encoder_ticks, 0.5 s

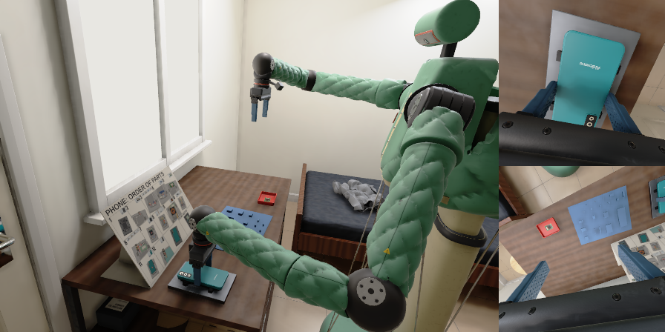R joints 93 22 -82 106 -86 98 -96, 681 81 504, 0 0 -100, 0 100 0, 110. L joints 12 53 -21 97 53 -88 27, 663 542 46, 0 0 -100, -14 99 0, 76. Torso joints 826. Camera 262 1160 720, 36 -86 -36, -91 -41 6
3101,2298,1118,3254,1075,3164,961,110,2179,2653,1807,3155,2650,1043,2350,76,826

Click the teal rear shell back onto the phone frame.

3101,2298,1118,3253,1075,3164,960,110,2177,2649,1804,3145,2645,1052,2346,60,826
